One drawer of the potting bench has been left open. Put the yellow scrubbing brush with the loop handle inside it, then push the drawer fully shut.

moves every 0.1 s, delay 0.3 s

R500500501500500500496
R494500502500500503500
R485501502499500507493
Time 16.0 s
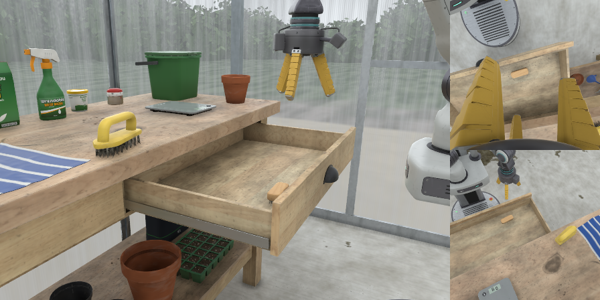C516 R541535462500600500451500413100e604456469

R475502503499501512500
R466503504498501516500
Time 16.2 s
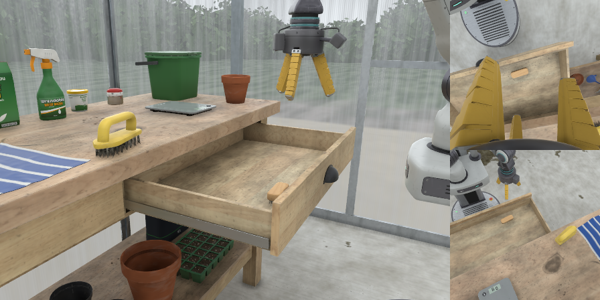C516 R540535463498600500451499413100e604456469

R462504505499500518493
R461504505499500519494
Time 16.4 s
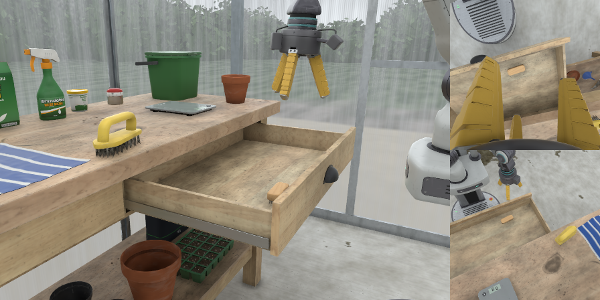C516 R535535463491600499451495413097e604456470

R461503505499500519500
R461502505499500519497
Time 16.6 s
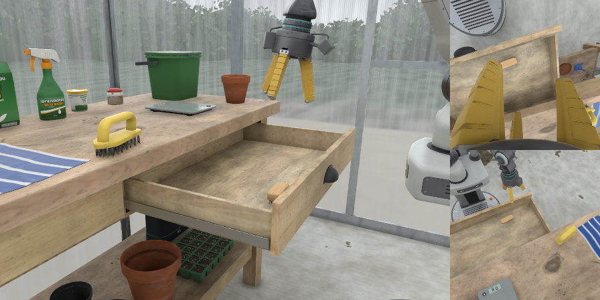C516 R529536463481598499451489413092e604456470

R461503505499500519500
R461503505499501519497
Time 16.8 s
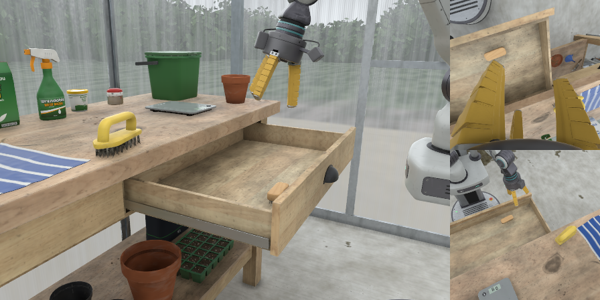C516 R518537464465594498454480414088e602457471

R461503505499501519500
R461502505500500519496
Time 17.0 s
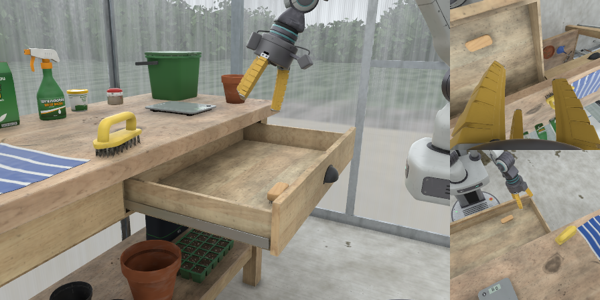C516 R509538465453588497457474414086e600458471

R461503505500500519500
R461503505500500520497
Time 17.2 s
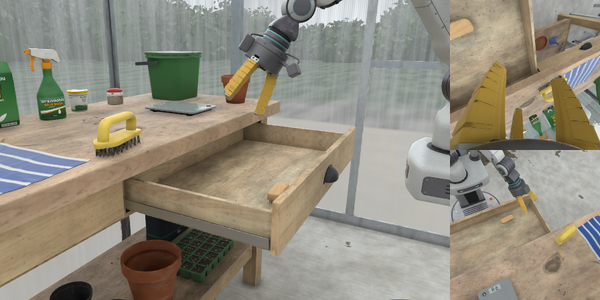C516 R501539466441581497460468414083e597460471

R461502505500500520500
R461502505500500519496
